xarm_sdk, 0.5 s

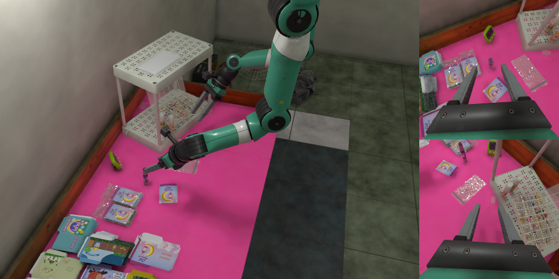R 315 -63 136, 47 44 -77, 68 -73 0, 42. L 372 233 135, 66 -24 -71, -34 -94 0, 56. Base. Camera -69 1199 1162, 19 -73 -66, -96 -27 1
right.set_servo_cartesian([315.5, -62.6, 135.7, -180.0, -39.7, 42.9])
right.set_gripper_position(446)
left.set_servo_cartesian([371.9, 233.4, 135.0, -179.8, -45.0, -20.0])
left.set_gripper_position(595)
base.move(0.0, 0.0, 0.0)

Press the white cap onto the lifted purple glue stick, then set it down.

right.set_servo_cartesian([315.4, -63.0, 85.2, -180.0, -39.7, 43.0])
left.set_servo_cartesian([372.1, 233.4, 84.9, -179.8, -45.0, -20.0])
base.move(-0.1, 0.1, 0.0)
